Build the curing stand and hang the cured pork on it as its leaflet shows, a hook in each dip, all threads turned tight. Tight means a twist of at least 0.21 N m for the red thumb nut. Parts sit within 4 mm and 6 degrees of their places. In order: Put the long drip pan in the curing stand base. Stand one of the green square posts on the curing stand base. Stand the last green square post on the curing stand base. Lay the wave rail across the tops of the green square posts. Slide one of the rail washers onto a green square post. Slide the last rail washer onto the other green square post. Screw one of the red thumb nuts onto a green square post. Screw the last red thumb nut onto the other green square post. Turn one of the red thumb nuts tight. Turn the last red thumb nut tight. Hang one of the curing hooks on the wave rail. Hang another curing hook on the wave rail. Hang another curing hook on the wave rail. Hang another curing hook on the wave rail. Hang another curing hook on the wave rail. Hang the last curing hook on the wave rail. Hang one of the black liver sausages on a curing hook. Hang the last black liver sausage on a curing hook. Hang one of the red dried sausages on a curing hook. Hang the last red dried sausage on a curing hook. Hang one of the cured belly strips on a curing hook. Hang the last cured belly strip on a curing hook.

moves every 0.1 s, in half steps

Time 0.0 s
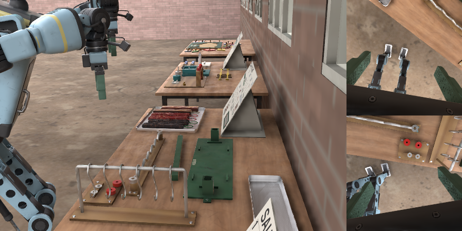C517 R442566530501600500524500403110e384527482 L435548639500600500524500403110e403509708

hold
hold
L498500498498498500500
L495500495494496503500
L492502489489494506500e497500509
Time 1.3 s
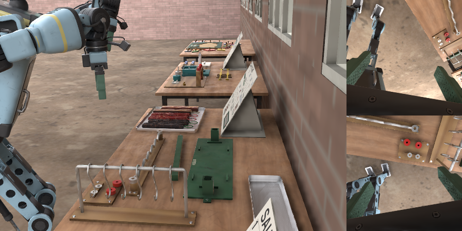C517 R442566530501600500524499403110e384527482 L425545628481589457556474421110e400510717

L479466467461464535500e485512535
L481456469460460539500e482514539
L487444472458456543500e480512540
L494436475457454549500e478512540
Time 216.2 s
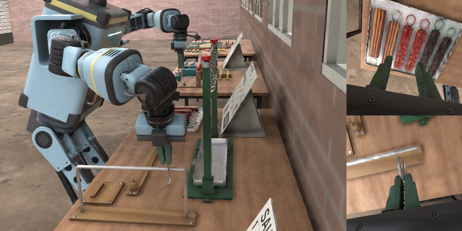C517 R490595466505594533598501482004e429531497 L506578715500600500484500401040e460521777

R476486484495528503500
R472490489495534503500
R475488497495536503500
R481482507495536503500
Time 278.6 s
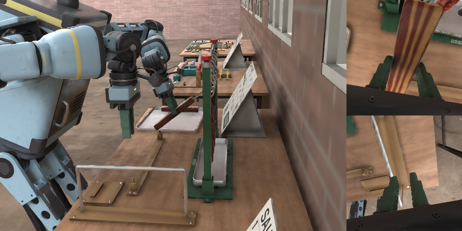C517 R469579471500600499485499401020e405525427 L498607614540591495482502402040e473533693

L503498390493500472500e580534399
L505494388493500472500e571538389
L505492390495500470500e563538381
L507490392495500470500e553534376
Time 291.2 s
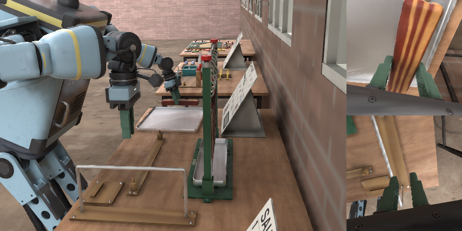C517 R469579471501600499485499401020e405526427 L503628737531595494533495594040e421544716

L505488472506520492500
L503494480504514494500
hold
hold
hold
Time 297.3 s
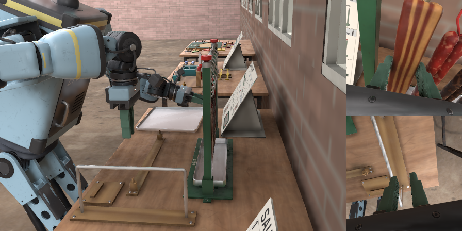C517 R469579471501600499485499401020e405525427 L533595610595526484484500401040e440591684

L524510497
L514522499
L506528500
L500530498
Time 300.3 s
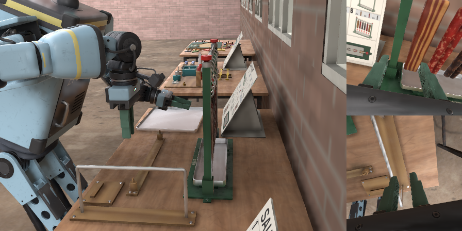C517 R469579471501600499485499401020e405525427 L513602624595526485484500401052e422582699

done
